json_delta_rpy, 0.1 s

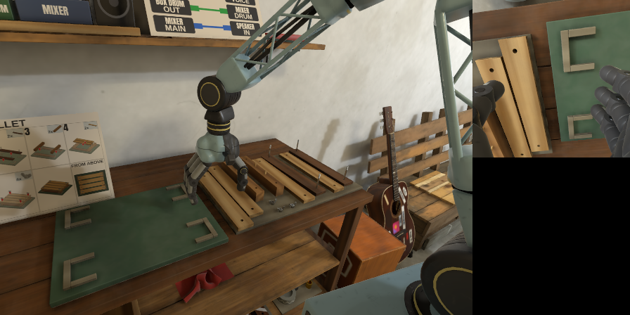R 539 299 133, 0 0 -100, -1 100 0, 123, tips 0 -76 176, 30 71 178, 0 71 178, -30 71 178. Base. Camera -59 470 546, 84 -32 -45, -33 -94 6

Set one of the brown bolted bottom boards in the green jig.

{"arm": {"position": {"x": 9.3, "y": -22.1, "z": -1.8}, "grip": 0.70, "thumb": {"thumb_x": 0.0, "thumb_y": 2.6, "thumb_z": 0.0}, "index": {"index_x": 0.0, "index_y": -3.8, "index_z": -0.1}, "middle": {"middle_x": 0.0, "middle_y": -3.8, "middle_z": -0.1}, "ring": {"ring_x": 0.0, "ring_y": -3.8, "ring_z": -0.1}}}
